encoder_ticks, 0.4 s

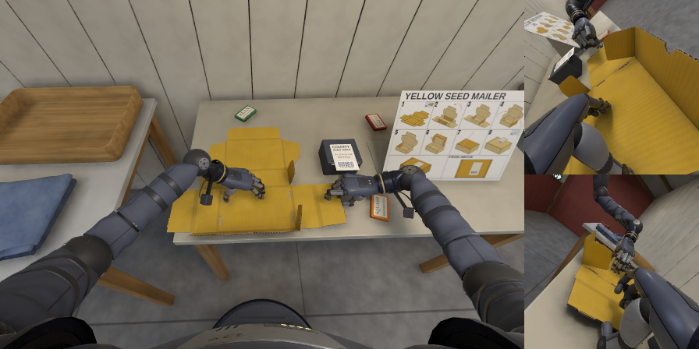R joints 22 36 -25 64 108 -81 -101, 474 -232 28, 2 46 -89, 2 89 46, 31, tips 16 14 107, 16 78 107, 6 43 74, -10 40 66, -21 39 60. L joints 31 24 -46 81 68 -63 -55, 498 60 15, 2 -3 -100, -13 99 -3, 96, tips 16 11 122, 21 -106 124, 4 -105 126, -13 -107 122, -28 -104 102. Torso joints 765. Base. Head 0 55. Camera 119 -2 686, 58 0 -82, 0 -100 0
2295,2458,1769,2773,3274,1132,900,31,16,14,107,16,78,107,6,43,74,-10,40,66,-21,39,60,2401,2317,1520,2966,2820,1333,1425,96,16,11,122,21,-106,124,4,-105,126,-13,-107,122,-28,-104,102,765,0,0,2048,2049,2673

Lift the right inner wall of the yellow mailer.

2301,2447,1773,2767,3292,1116,905,27,16,19,105,16,78,107,6,43,74,-10,40,66,-21,39,60,2403,2308,1509,2939,2810,1330,1424,96,17,8,123,21,-106,124,4,-110,126,-13,-107,122,-28,-104,102,764,0,0,2048,2049,2673
